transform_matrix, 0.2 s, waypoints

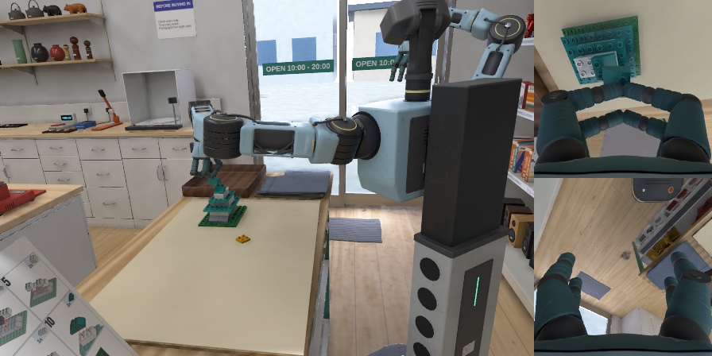R 360 -309 426, 0 0 -100, 0 100 0, 112, tips 19 -66 131, 19 66 131, -19 66 131, -19 -66 131. L 469 448 156, 0 0 -100, -69 73 0, 0, tips 19 6 109, 19 -7 109, -19 -5 108, -19 6 107. Base. Camera -613 776 518, 85 -42 -31, -46 -88 -6
right matrix: -1.000 -0.001 -0.002 0.360 -0.001 1.000 -0.001 -0.309 0.002 -0.001 -1.000 0.426; gripper: 0.112; thumb: 0.019 -0.066 0.131; index: 0.019 0.066 0.131; middle: -0.019 0.066 0.131; ring: -0.019 -0.066 0.131
left matrix: -0.727 -0.687 0.002 0.469 -0.687 0.727 0.002 0.448 -0.003 0.000 -1.000 0.156; gripper: 0.000; thumb: 0.019 0.006 0.109; index: 0.019 -0.007 0.109; middle: -0.019 -0.005 0.108; ring: -0.019 0.006 0.107
base: 0.000 0.000 0.000

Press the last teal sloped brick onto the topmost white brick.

right matrix: -1.000 0.000 -0.002 0.360 0.000 1.000 0.002 -0.309 0.002 0.002 -1.000 0.426
left matrix: -0.629 -0.777 0.009 0.496 -0.777 0.629 -0.006 0.416 -0.001 -0.011 -1.000 0.155; thumb: 0.019 0.002 0.105; index: 0.019 0.000 0.104; middle: -0.019 0.000 0.104; ring: -0.019 0.001 0.104
